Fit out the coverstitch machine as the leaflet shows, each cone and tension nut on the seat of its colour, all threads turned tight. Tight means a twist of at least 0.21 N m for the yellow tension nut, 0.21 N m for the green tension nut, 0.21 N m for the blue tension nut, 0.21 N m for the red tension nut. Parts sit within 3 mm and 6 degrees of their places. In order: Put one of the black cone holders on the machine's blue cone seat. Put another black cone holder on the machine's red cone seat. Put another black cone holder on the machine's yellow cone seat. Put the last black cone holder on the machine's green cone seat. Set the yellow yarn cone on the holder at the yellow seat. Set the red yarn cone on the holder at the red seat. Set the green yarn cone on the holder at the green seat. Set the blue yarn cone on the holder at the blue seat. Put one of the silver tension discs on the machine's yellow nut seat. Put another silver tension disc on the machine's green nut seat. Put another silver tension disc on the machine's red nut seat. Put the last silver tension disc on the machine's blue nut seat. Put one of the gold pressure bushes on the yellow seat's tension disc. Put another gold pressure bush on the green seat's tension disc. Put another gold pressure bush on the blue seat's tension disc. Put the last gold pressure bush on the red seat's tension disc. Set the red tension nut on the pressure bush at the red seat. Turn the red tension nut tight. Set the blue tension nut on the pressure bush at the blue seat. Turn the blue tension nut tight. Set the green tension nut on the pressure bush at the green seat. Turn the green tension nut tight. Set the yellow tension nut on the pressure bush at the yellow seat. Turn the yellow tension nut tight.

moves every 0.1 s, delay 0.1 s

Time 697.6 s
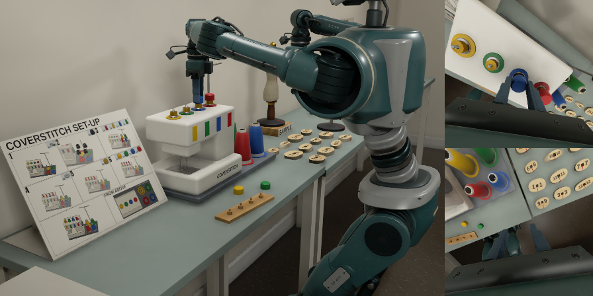C517 R567578684500600500567500574046e639541698 L482583644500600501540499592031e496529570

L501503501499555500500
L501503501499550500500
L501503501499533500500
L500503501499514501500
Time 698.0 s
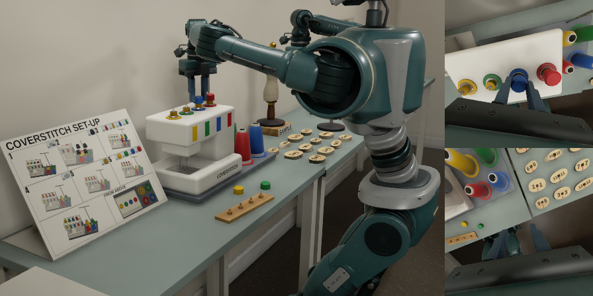C517 R567578684500600500567500574046e639541698 L482583644500600501591499542031e496531570

hold
hold
L500503501499500500510
L500503501499500500509
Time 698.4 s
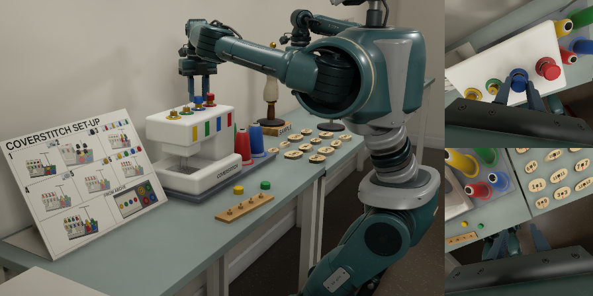C517 R567578684500600500567500574046e639541698 L482583644500600500593500537031e496531570

hold
L500500499500500501500
L500499499500497501500
L500499500500478500500
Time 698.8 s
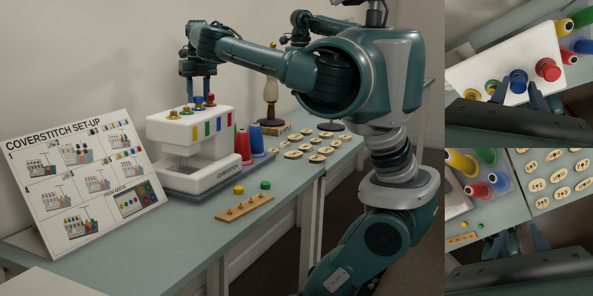C517 R567578684500600500567500574046e639541698 L482584644500600500593500537040e496531570

L500500500500456500500e502494500
L500500500501445500500
R500500500 L500499500501443500500
L500500500500443500500
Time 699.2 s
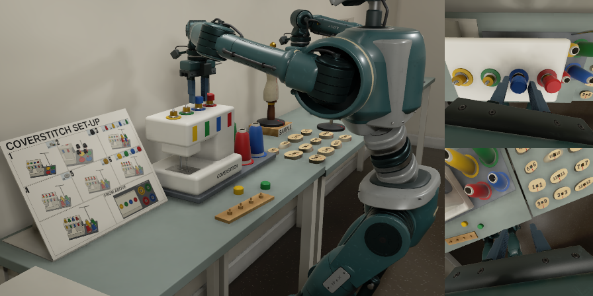C517 R567578684500600500567500574046e639541698 L482584644500600500554500584040e496529570

L500500500500444500500
L500500500500443500500
L500499500500443500500
L500500500500443500500
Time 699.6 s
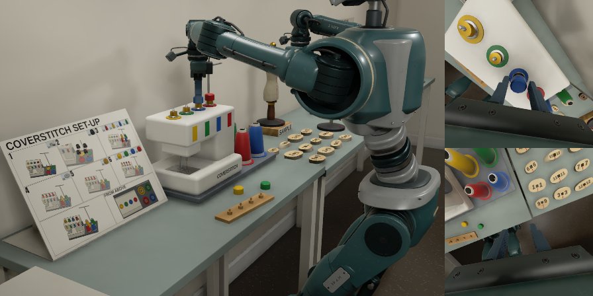C517 R567578684500600500567500574046e639541698 L482584644500600500475500597040e497528570

L500500500501443501500
L500500500501443500500
L500500500500443500500
L500500500500442500500e503493501
